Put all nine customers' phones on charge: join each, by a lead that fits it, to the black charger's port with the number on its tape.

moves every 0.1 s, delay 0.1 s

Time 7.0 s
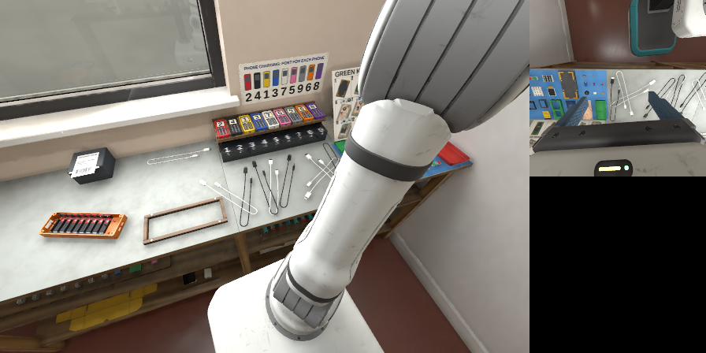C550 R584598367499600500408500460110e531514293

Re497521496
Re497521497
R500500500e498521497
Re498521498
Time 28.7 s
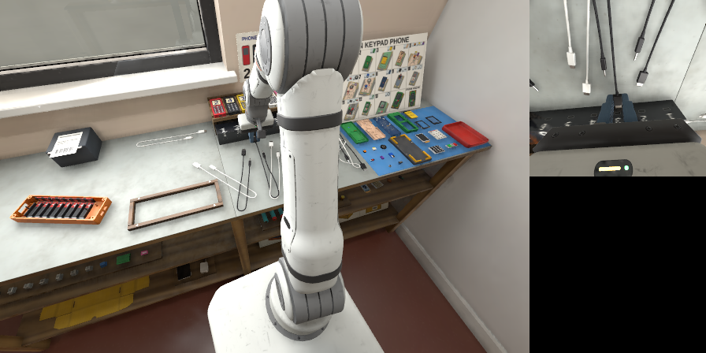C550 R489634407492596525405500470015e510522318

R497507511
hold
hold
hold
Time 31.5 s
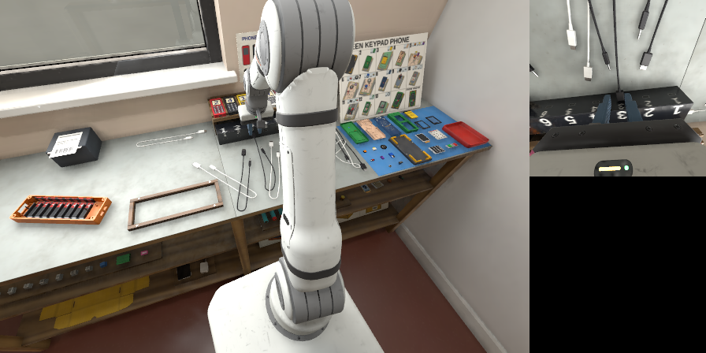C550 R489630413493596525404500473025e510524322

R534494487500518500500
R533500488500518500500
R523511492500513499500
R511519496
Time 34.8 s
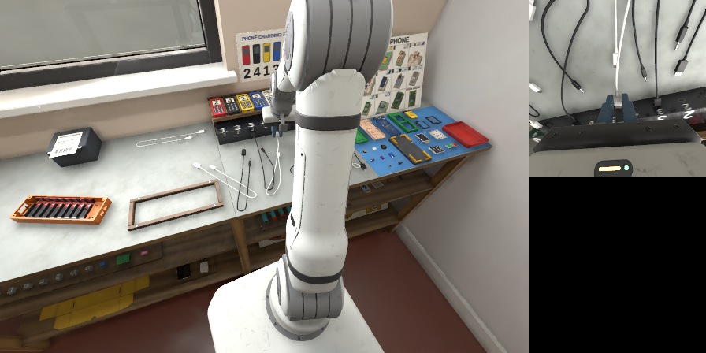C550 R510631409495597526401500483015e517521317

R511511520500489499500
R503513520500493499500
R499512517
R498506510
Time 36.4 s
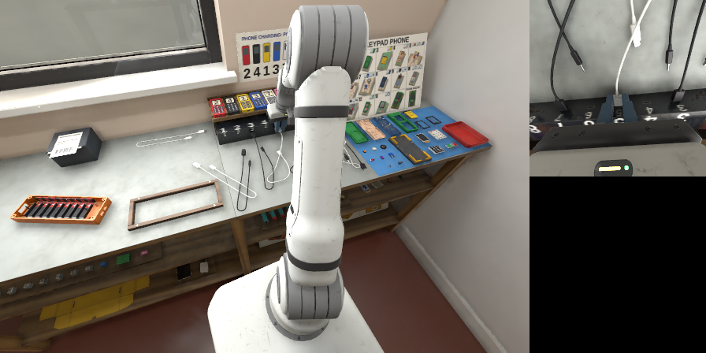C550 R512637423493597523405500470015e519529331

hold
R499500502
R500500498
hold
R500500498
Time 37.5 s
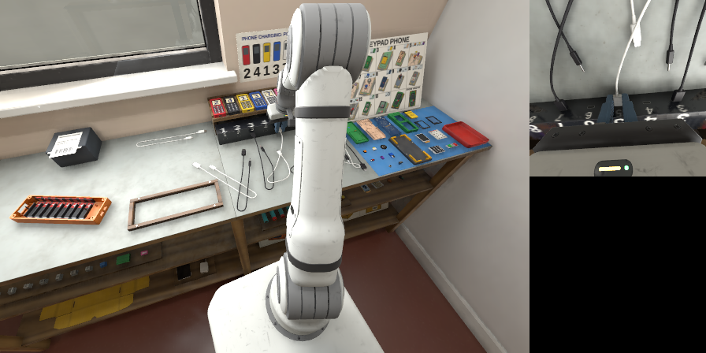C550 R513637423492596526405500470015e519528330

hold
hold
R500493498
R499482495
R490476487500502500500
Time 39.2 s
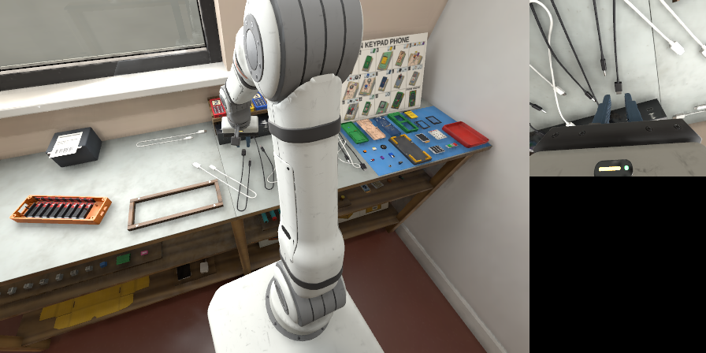C550 R478633396499597526400500496025e507520310

hold
hold
hold
R500508500
R500517501500501500500
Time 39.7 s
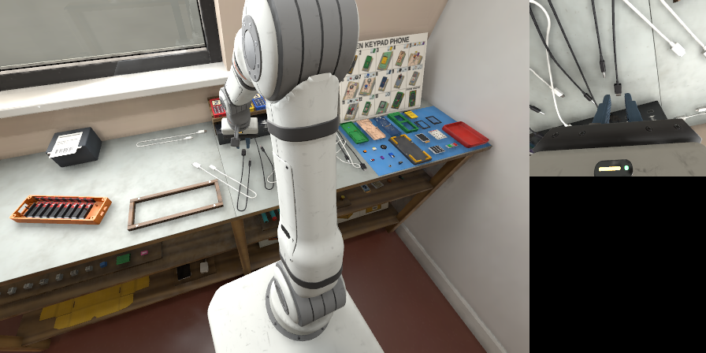C550 R478633396499597526400500496025e506520311

R500521501
R500518500500501500500
R500513499
R500509500
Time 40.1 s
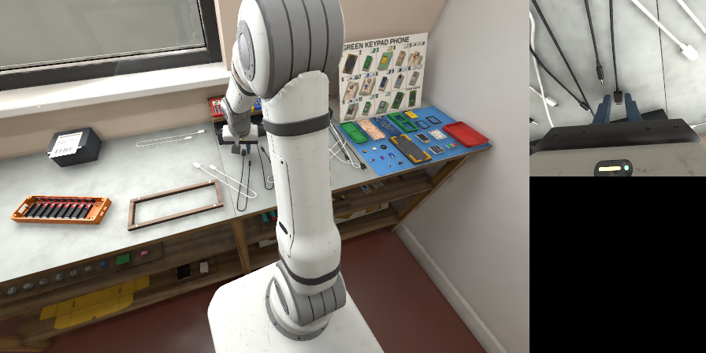C550 R478641396500597526400500497025e505522315

R500505500
hold
R500501500500500500475
hold
hold
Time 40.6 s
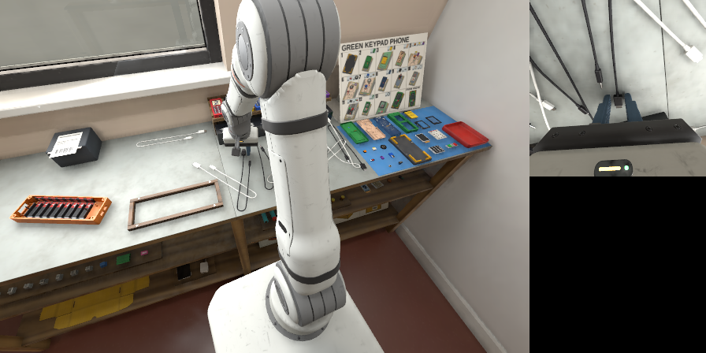C550 R478643396499597526400500497025e504523316

hold
hold
hold
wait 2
R501487500
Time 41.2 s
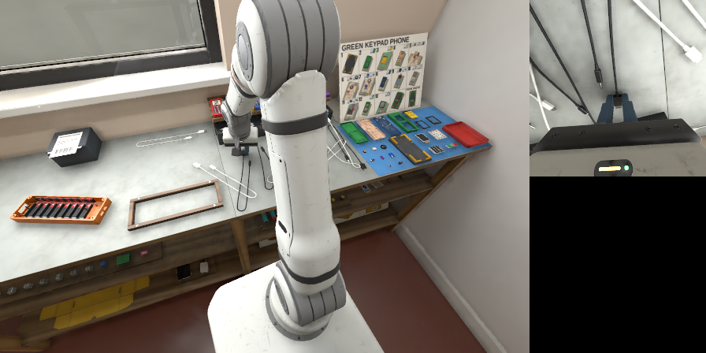C550 R478643396499597526400500497015e504523316

R505474502500499500500
R517467507500494500500
R531474513500490500500
R543486519500487500500
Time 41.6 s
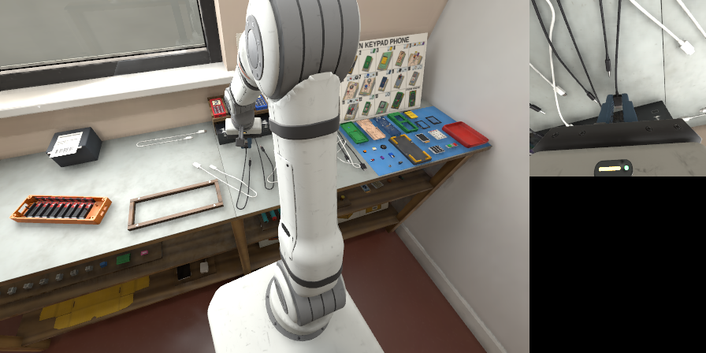C550 R483633398498597526400500492015e507520312

R547496522500485500500
R540506525500487499500
R529511528500490499500
R513514525500494499500
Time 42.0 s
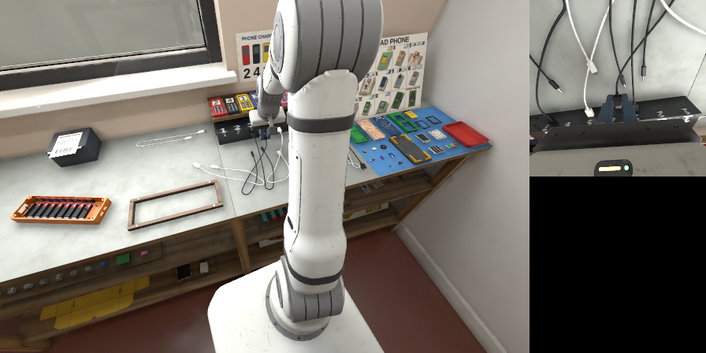C550 R499632407493597525404500474015e514521315

R503512520
R498507511501499500500
R498502505
hold
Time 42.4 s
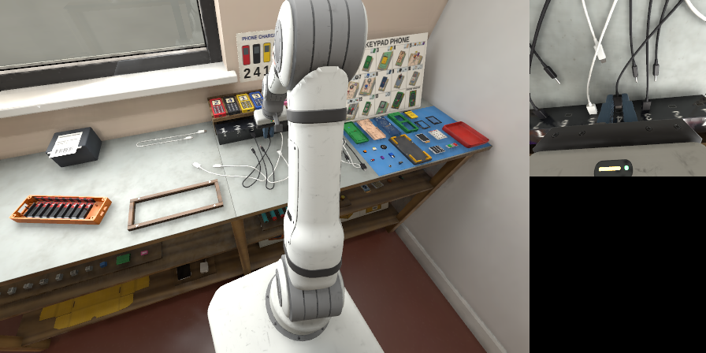C550 R501637414492597525405500470015e515525324

hold
hold
R499500503
R497500508
R496500510
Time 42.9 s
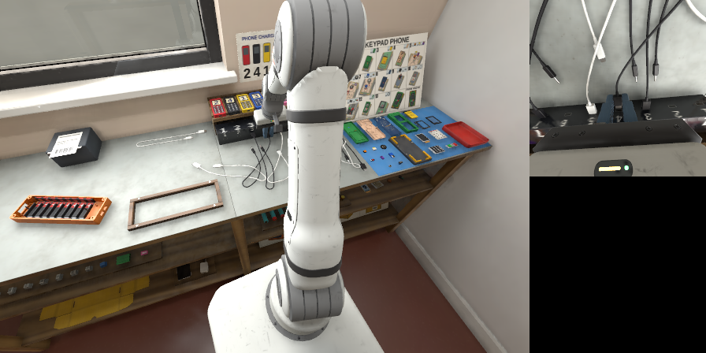C550 R501637415492597525405500470015e514525324

R497499511
R497499511
R496499512
R496499510
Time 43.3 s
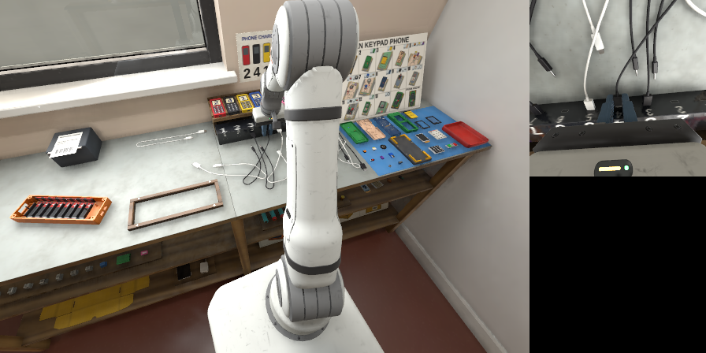C550 R500637418492597523405500470015e514527328

hold
hold
R499500502
R500500498
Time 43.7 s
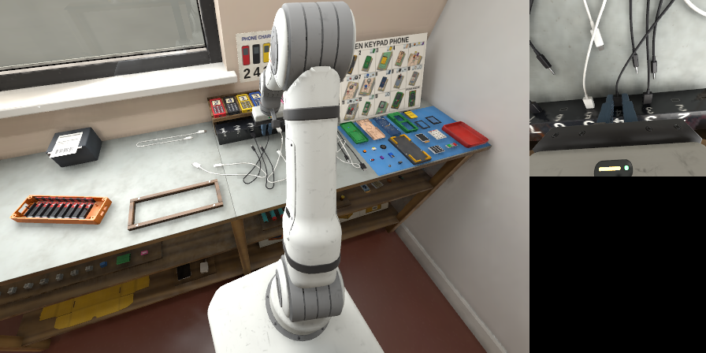C550 R499637419493597523405500470015e513528329

R501500497
hold
hold
R501500498499500500514
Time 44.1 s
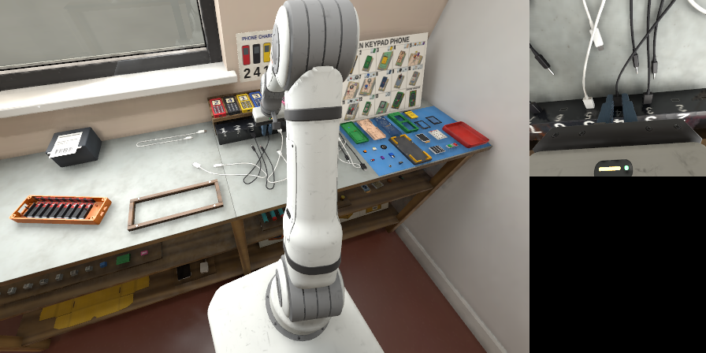C550 R500637419492596525405500470015e514527327

R501500498499500500510
hold
R500499499
R499492497
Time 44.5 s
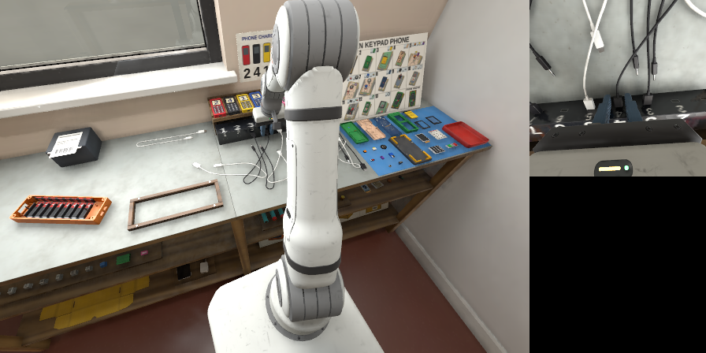C550 R500637418492597525405500470025e514527327

R497480494500499500500
R486476487500495500500
R468483479500490500500
R455492474500487499500
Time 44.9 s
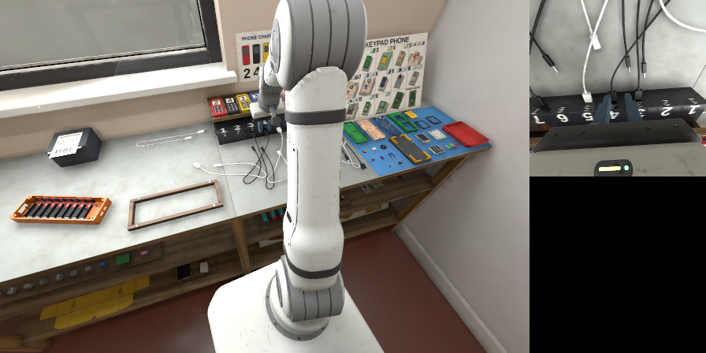C550 R496630415491597524406500465025e514524322

R450495472500486500500
R451496472500485500500
R451497471499485500500
R450497472500485500500
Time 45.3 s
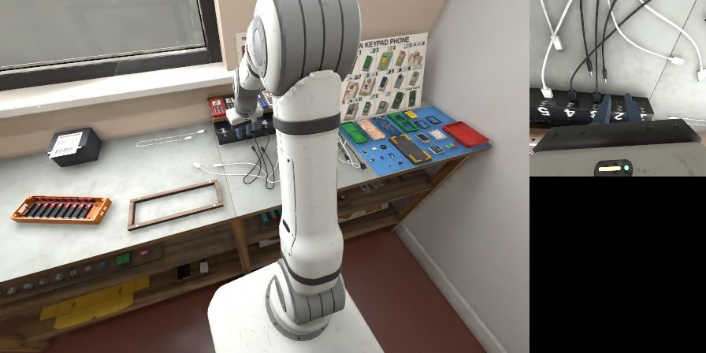C550 R476628403487597522415501447025e509521315

R450497471500485501500
R450497471500485501500
R450497472499485500500
R452500472499485500500
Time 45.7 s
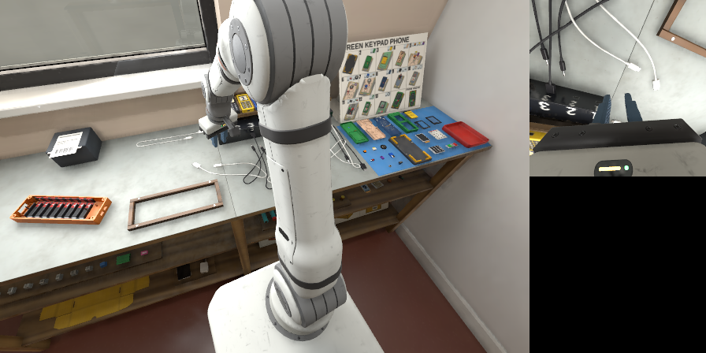C550 R455627391482597519428501430025e504520310

R453504473500486501500
R463510479500489501500
R478518488500494501500
R492518496499497500500
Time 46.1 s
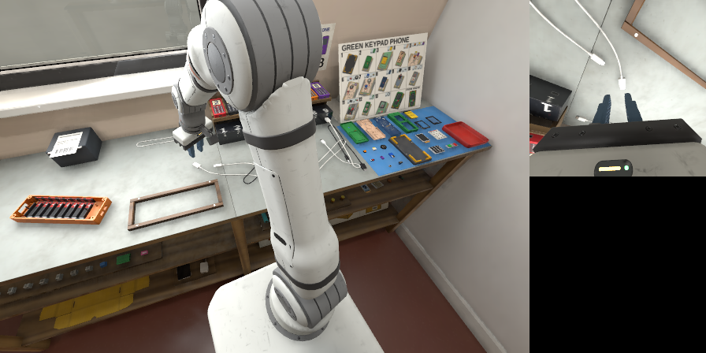C550 R439629381479597516441501419025e498521308

R498510499
hold
hold
hold
hold
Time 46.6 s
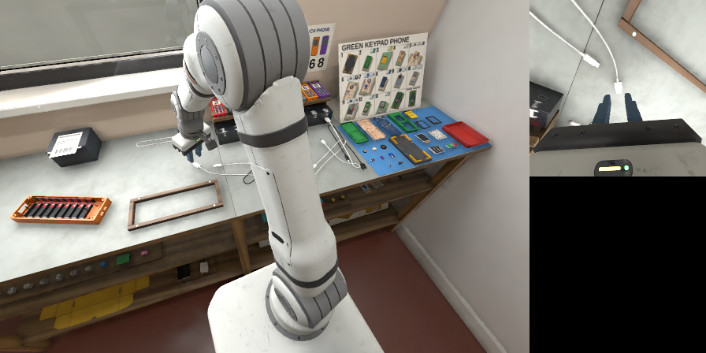C550 R438633381479597515443500418025e495522310

R501509499
R501519498
R500523498500499500500
R500518499
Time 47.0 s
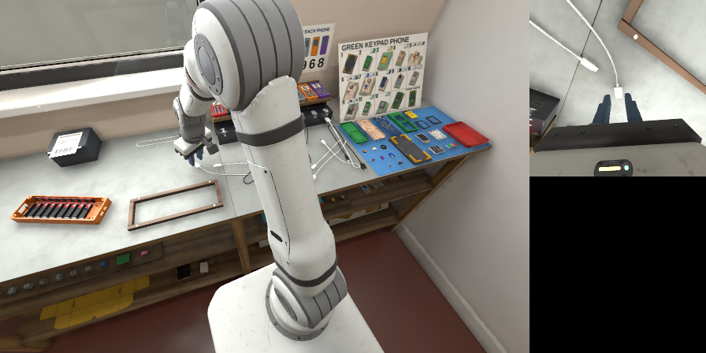C550 R438638380479597514443500418025e494523312

R500513499
R500509500
R500505500
hold
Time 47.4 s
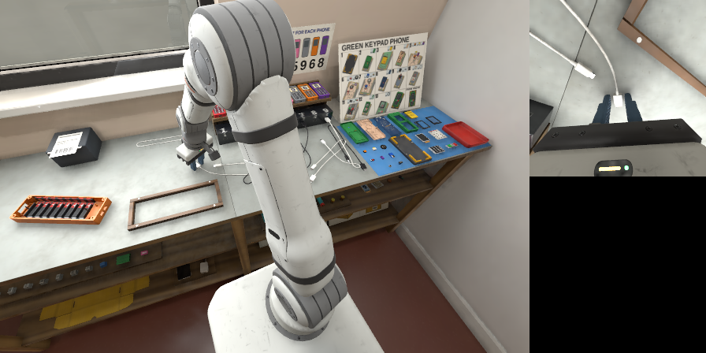C550 R438643380479597515443500418025e492525314

hold
R500503500500500500475
hold
hold
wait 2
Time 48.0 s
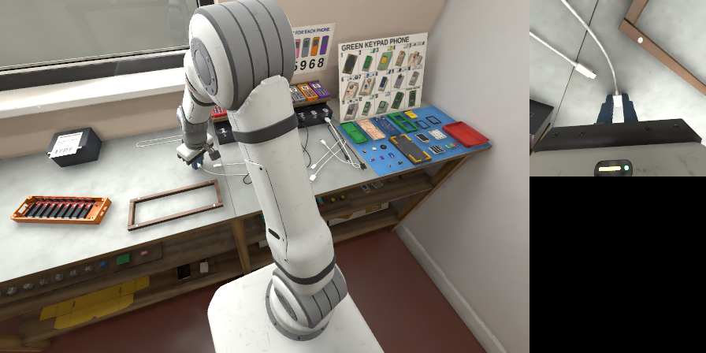C550 R438643380479597515443500418015e492525314

hold
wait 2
R503490500500501500500
R508476500500502500500
R517464501500504500500
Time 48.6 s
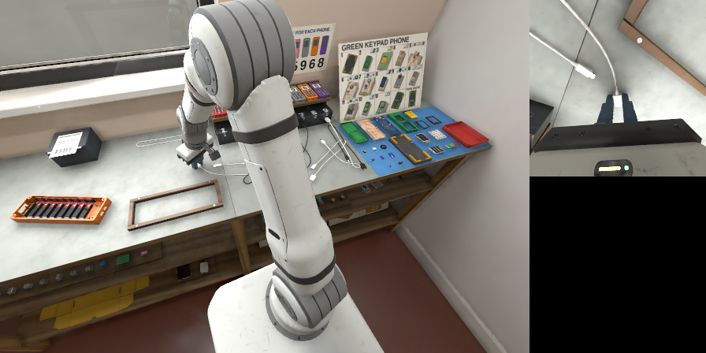C550 R438642380479597514443500418015e493524314

R526463501500508500500
R537475502500513500500
R545488502500516500500
R549497503500518500500
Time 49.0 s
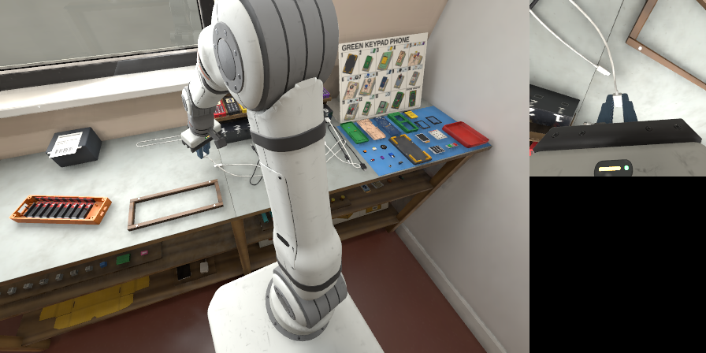C550 R448629381480596517434500425015e502519305

R549500505500519499500
R544501510500519499500
R537504518500518499500
R528507530500518499500
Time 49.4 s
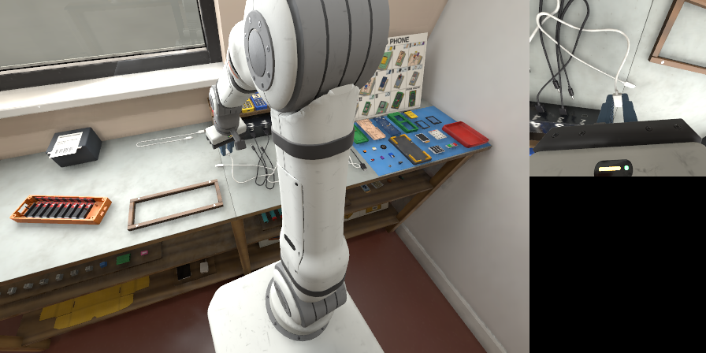C550 R467628383485596521417499444015e509517301

R519509539500518500500
R510512542500514500500
R503514538501510500500
R498514530
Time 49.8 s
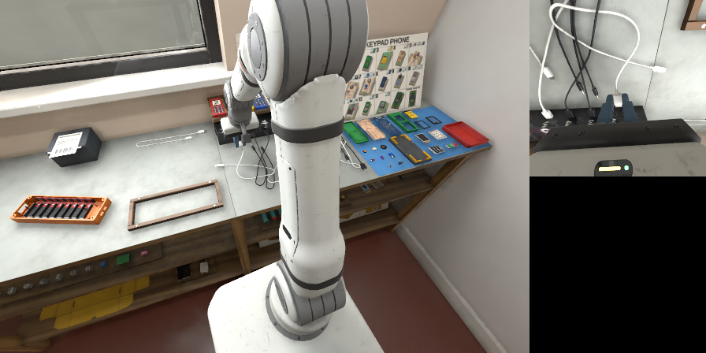C550 R476632397491597524406499465015e507520311

R496512521501502500500
R497507511
hold
hold
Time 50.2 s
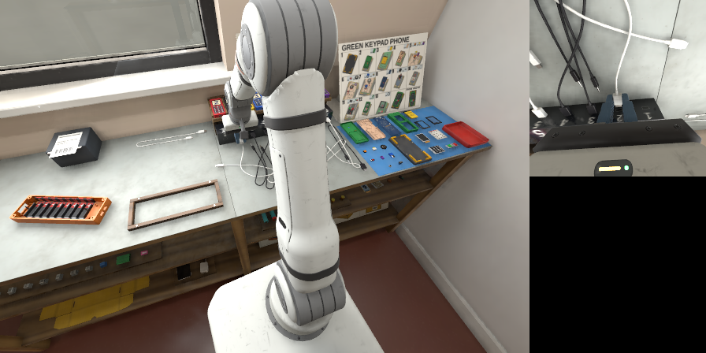C550 R475637406492597525405500470015e505524320

hold
hold
R499499504
R497499508
R496500511
